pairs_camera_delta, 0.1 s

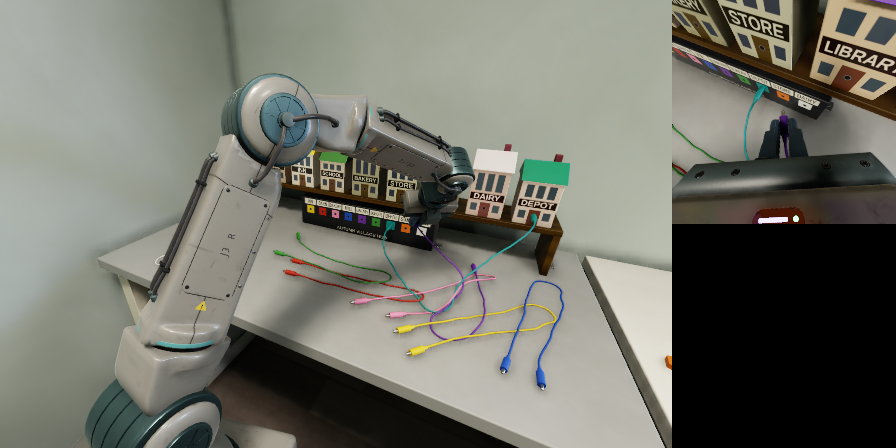R 203 -7 759, -5 41 91, 100 -2 6, 10. Base. Camera 430, 1 -90 -43

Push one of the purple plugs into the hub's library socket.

position x=-51 y=-3 z=+17 rotation rx=-0.1 ry=+6.3 rz=+3.0 grip=-10 | base forward=+0 left=+0 turn_left=+0.0
